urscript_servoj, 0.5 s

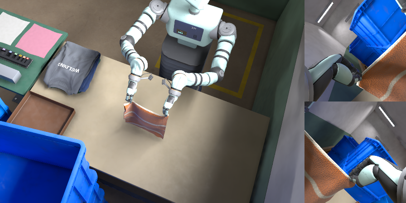R joints 82 32 -35 69 57 -89 66, 719 -129 1203, 34 0 -94, 94 0 34, 0, tips 12 34 103, 18 40 105, 4 34 103. L joints 85 24 -33 64 52 -92 68, 718 71 1205, 33 0 -94, -94 0 -33, 0, tips 12 -30 104, 17 -34 102, 3 -39 106. Torso joints 301. Base. Camera 1429 210 2671, -45 -14 -88, -37 93 5
servoj([1.4312, 0.5629, -0.6157, 1.2119, 1.0012, -1.5580, 1.1493]) # right
rq_move(255) # right
set_thumb([0.012, 0.034, 0.103]) # right
set_index([0.018, 0.040, 0.105]) # right
set_middle([0.004, 0.034, 0.103]) # right
servoj([1.4787, 0.4128, -0.5836, 1.1228, 0.9082, -1.6035, 1.1896]) # left
rq_move(255) # left
set_thumb([0.012, -0.030, 0.104]) # left
set_index([0.017, -0.034, 0.102]) # left
set_middle([0.003, -0.039, 0.106]) # left
set_torso([0.301])
set_base([0.000, 0.000, 0.0000])

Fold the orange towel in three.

servoj([1.4363, 0.5549, -0.6194, 1.1836, 0.9962, -1.5376, 1.1334]) # right
rq_move(254) # right
set_thumb([0.016, 0.058, 0.090]) # right
set_index([0.015, 0.020, 0.093]) # right
set_middle([0.005, 0.029, 0.100]) # right
servoj([1.4847, 0.4067, -0.5878, 1.0932, 0.9035, -1.5795, 1.1744]) # left
set_thumb([0.017, -0.057, 0.091]) # left
set_index([0.015, -0.020, 0.094]) # left
set_middle([0.004, -0.029, 0.100]) # left
set_base([-0.003, 0.000, -0.0001])
